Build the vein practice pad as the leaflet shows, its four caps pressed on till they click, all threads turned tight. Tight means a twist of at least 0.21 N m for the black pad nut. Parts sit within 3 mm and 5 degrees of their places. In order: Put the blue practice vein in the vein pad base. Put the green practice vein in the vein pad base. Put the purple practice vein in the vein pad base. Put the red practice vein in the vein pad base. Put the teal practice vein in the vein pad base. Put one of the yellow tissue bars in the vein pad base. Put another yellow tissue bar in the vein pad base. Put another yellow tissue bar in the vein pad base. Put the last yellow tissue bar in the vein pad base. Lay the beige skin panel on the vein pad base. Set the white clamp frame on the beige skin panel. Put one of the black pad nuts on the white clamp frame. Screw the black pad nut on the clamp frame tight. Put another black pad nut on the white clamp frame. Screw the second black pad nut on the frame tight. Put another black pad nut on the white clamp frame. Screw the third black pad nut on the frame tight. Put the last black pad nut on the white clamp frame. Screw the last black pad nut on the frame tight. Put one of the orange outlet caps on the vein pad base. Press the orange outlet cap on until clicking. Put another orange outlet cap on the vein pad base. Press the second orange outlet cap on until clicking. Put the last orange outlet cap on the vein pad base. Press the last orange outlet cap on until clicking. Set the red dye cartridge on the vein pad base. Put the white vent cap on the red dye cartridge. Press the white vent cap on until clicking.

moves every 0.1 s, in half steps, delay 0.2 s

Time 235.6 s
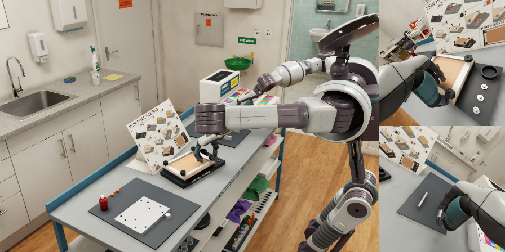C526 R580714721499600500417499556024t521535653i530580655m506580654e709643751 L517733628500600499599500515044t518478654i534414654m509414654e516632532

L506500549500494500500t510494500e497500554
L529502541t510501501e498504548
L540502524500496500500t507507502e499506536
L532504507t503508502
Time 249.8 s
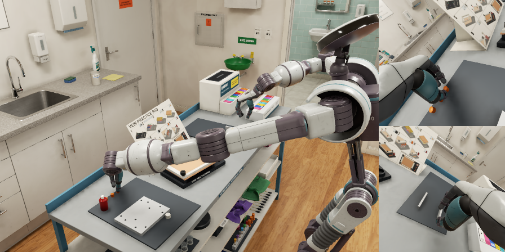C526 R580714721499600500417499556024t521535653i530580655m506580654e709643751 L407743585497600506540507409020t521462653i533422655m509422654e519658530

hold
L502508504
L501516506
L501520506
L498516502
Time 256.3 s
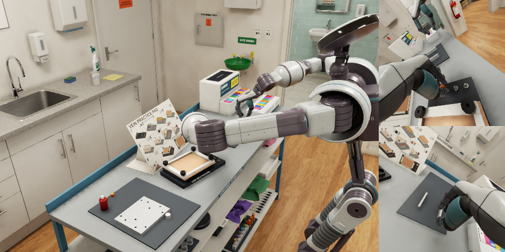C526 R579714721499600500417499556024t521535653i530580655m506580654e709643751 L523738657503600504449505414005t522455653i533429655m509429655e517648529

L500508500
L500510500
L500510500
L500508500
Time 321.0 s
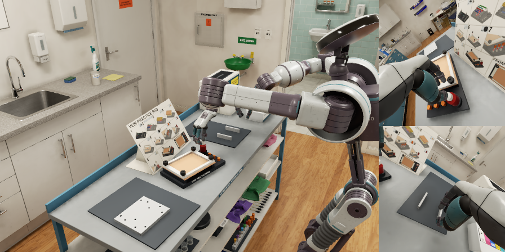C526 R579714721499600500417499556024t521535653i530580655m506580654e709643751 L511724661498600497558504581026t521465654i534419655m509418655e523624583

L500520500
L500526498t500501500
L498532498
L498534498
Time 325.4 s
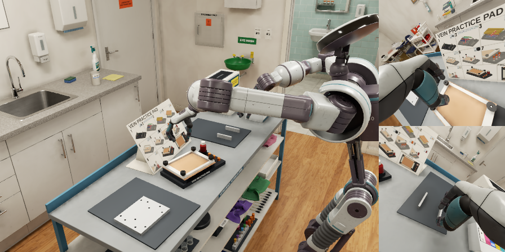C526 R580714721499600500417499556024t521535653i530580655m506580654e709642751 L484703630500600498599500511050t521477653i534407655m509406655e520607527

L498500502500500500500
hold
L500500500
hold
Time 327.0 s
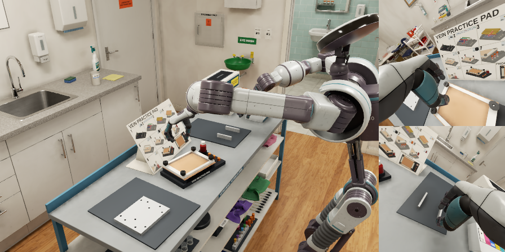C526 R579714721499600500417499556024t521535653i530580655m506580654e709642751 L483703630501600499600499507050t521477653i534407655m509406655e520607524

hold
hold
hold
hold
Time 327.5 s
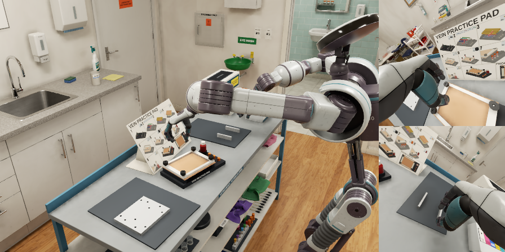C526 R579714721499600500417499556024t521535653i530580655m506580654e709642751 L483703630501600499600499507050t521477653i534407655m509406655e520607524

done
